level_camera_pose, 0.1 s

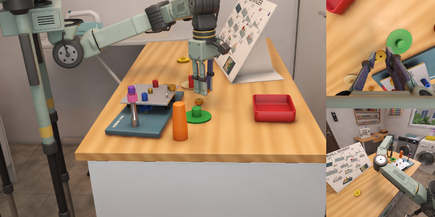R 99 400 1073, -1 100 0, -72 -1 -69, 26. Base. Camera 473, -3 40 92, 100 6 0
R525600518499600500428499431026 B500500500

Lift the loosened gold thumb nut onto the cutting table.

R532607520501600500406500467018
